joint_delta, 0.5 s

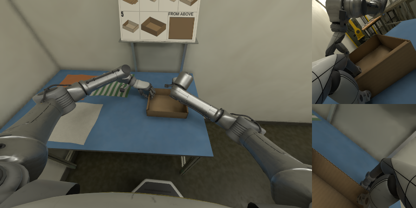R joints 46 24 -52 90 16 -74 58, 735 -69 847, 9 0 -100, 99 7 9, 0, tips 17 43 133, 25 56 134, 6 55 135, -12 55 130. L joints 55 42 -56 78 115 -55 -65, 674 101 829, 0 -29 -96, -1 96 -29, 4, tips 18 -43 132, 24 -63 134, 6 -64 134, -11 -64 130. Torso joints 721. Base. Head 5 50. Camera 133 8 1415, 64 6 -77, 9 -100 0

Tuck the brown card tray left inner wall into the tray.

R500498500497500501501500t493531484i497485493m499484490r500496498 L553499418525422513602497t497474487i498518492m500507497r500504498 B500500500
